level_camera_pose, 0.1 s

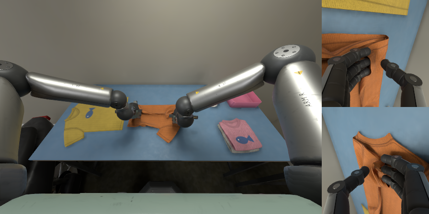R 103 553 421, 1 74 67, -1 67 -74, 22, tips 0 -21 145, 23 19 146, 0 19 146, -23 19 146. L -161 555 461, 0 74 67, 1 -67 74, 19, tips 0 19 145, 23 -18 146, 0 -18 147, -23 -18 147. Base. Head 0 49. Camera 602, 0 75 66, 100 0 0
R526638355501574567499567426022t500500500i500500500m500500500r500500500 L460639365500574567501433574019t500500500i500500500m500500500r500500500 B500500500 E500500

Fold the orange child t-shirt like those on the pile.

R526637354501574567499567426035t500494500i500507500m500506500r500506500 L460637364500574567501433574034t500508500i500492500m500492500r500494500 E501500
